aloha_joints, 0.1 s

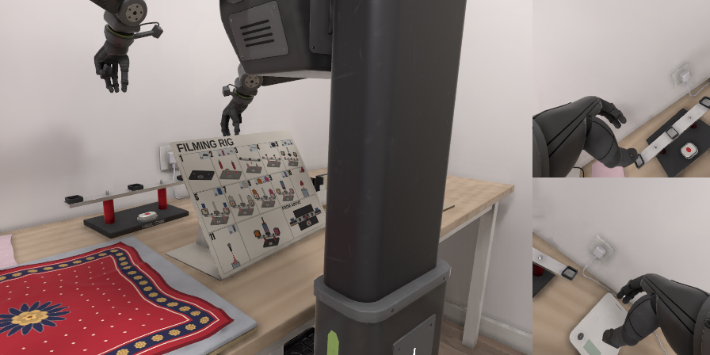R joints 73 44 -91 100 40 -64 72, 580 -169 245, -1 -1 -100, 100 -5 -1, 50, tips 12 8 105, 20 70 106, 5 70 105, -8 34 56, -18 33 50. L joints 111 42 -116 108 63 -66 84, 570 169 380, 0 -1 -100, -99 -17 0, 40, tips 12 -13 104, 20 -66 105, 5 -66 105, -8 -34 55, -18 -33 50. Torso joints 872. Base. Camera -380 443 356, 77 -60 -22, -62 -79 1
[1.937, 0.732, -2.018, 1.881, 1.103, -1.150, 1.470, 0.50, 0.012, -0.013, 0.104, 0.020, -0.066, 0.105, 0.005, -0.066, 0.105, -0.008, -0.034, 0.055, -0.018, -0.033, 0.050, 1.279, 0.769, -1.588, 1.742, 0.706, -1.124, 1.249, 0.62, 0.012, 0.008, 0.105, 0.020, 0.070, 0.106, 0.005, 0.070, 0.105, -0.008, 0.034, 0.056, -0.018, 0.033, 0.050, 0.872, 0.000, 0.000, 0.000]

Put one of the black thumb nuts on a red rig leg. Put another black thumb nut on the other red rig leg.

[1.936, 0.731, -2.018, 1.879, 1.104, -1.150, 1.469, 0.50, 0.012, -0.013, 0.104, 0.019, -0.065, 0.105, 0.005, -0.066, 0.105, -0.008, -0.034, 0.055, -0.018, -0.033, 0.049, 1.279, 0.769, -1.588, 1.741, 0.707, -1.123, 1.248, 0.62, 0.012, 0.007, 0.105, 0.020, 0.070, 0.106, 0.005, 0.071, 0.105, -0.008, 0.034, 0.055, -0.018, 0.033, 0.050, 0.872, -0.015, -0.034, 0.005]
